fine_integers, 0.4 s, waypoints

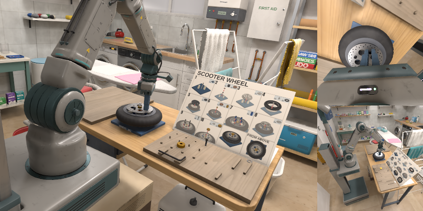R 537 30 98, -1 1 -100, -92 -40 0, 8. Base. Camera -304 -491 482, 82 45 -35, 51 -85 10
53655,2971,9783,-26281,17194,143,835,0,0,0

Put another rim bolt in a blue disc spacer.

53693,2955,9757,-15685,27229,42,35,16,5,-2
